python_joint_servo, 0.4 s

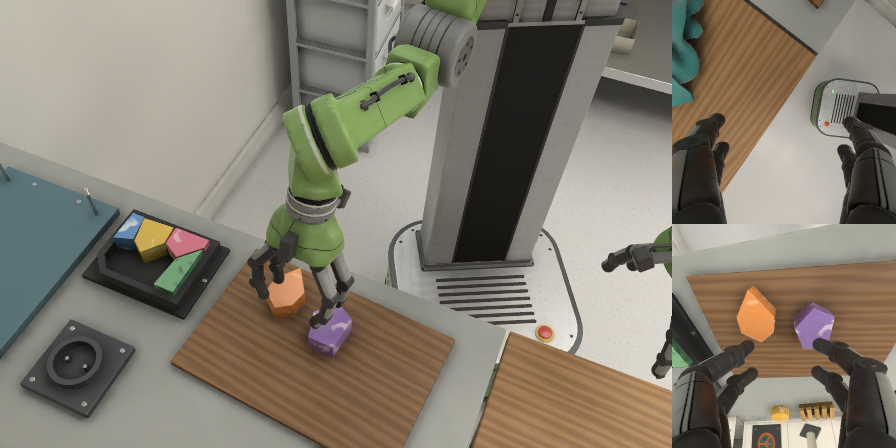R joints 34 -21 60 71 39 -118 -51, 440 -449 87, 20 -16 -97, 56 83 -2, 65, tips 18 -40 147, 18 40 147, -18 41 147, -18 -40 147. L joints -22 15 26 79 122 156 145, 512 -16 127, 1 -16 -99, -99 -10 1, 126, tips 18 74 147, 18 -74 147, -18 -74 147, -18 74 147. Torso joints 795. Base. Camera 919 -422 852, -62 3 -79, 5 100 0
right.servo_j([0.601, -0.360, 1.050, 1.243, 0.679, -2.062, -0.886])
right.gripper.move(0.065)
right.move_thumb(0.018, -0.040, 0.147)
right.move_index(0.018, 0.040, 0.147)
right.move_middle(-0.018, 0.041, 0.147)
right.move_ring(-0.018, -0.040, 0.147)
left.servo_j([-0.383, 0.259, 0.453, 1.380, 2.136, 2.721, 2.534])
left.gripper.move(0.126)
left.move_thumb(0.018, 0.074, 0.147)
left.move_index(0.018, -0.074, 0.147)
left.move_middle(-0.018, -0.074, 0.147)
left.move_ring(-0.018, 0.074, 0.147)
torso.move(0.795)
base.move(0.000, 0.000, 0.000)

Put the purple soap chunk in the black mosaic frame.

right.servo_j([0.504, -0.212, 1.105, 0.936, 0.831, -2.288, -0.628])
right.move_middle(-0.018, 0.040, 0.147)
left.servo_j([-0.383, 0.252, 0.460, 1.385, 2.131, 2.726, 2.530])
base.move(0.000, 0.000, 0.001)
